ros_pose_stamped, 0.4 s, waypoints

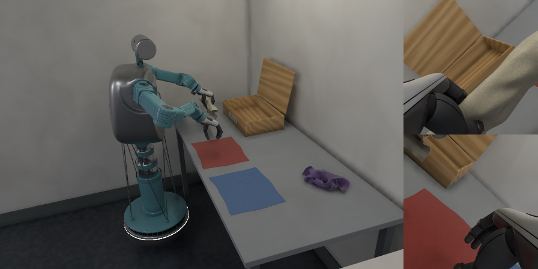R 407 -284 115, 0 0 -100, 100 1 0, 36, tips 15 21 124, 21 72 126, 4 72 126. L 455 42 169, 6 0 -100, -99 -13 -6, 6, tips 15 -34 123, 21 -54 125, 4 -55 125. Base. Camera 125 -1932 963, 12 89 -44, 98 -17 -8
right_pose: {position: {x: 0.4073, y: -0.2838, z: 0.1152}, orientation: {x: 0.704, y: 0.710, z: -0.002, w: 0.001}}
right_gripper: {position: 0.0365}
right_thumb: {thumb_x: 0.0152, thumb_y: 0.0209, thumb_z: 0.1244}
right_index: {index_x: 0.0211, index_y: 0.0723, index_z: 0.1256}
right_middle: {middle_x: 0.0041, middle_y: 0.0724, middle_z: 0.1256}
left_pose: {position: {x: 0.4547, y: 0.0421, z: 0.1686}, orientation: {x: -0.750, y: 0.660, z: -0.020, w: 0.020}}
left_gripper: {position: 0.0059}
left_thumb: {thumb_x: 0.0154, thumb_y: -0.0338, thumb_z: 0.1232}
left_index: {index_x: 0.0210, index_y: -0.0541, index_z: 0.1247}
left_middle: {middle_x: 0.0043, middle_y: -0.0552, middle_z: 0.1246}
base: {forward: 0.0000, left: 0.0000, turn_left: 0.000}

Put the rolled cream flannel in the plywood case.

right_pose: {position: {x: 0.4092, y: -0.2869, z: 0.1131}, orientation: {x: 0.704, y: 0.710, z: -0.001, w: -0.001}}
right_thumb: {thumb_x: 0.0154, thumb_y: 0.0213, thumb_z: 0.1244}
right_index: {index_x: 0.0210, index_y: 0.0719, index_z: 0.1256}
right_middle: {middle_x: 0.0041, middle_y: 0.0720, middle_z: 0.1255}
left_pose: {position: {x: 0.4566, y: 0.0386, z: 0.1683}, orientation: {x: -0.750, y: 0.660, z: -0.018, w: 0.021}}
left_gripper: {position: 0.0000}
left_thumb: {thumb_x: 0.0166, thumb_y: -0.0445, thumb_z: 0.1198}
left_index: {index_x: 0.0206, index_y: -0.0467, index_z: 0.1221}
left_middle: {middle_x: 0.0045, middle_y: -0.0516, middle_z: 0.1228}
base: {forward: 0.0493, left: -0.0680, turn_left: -0.100}
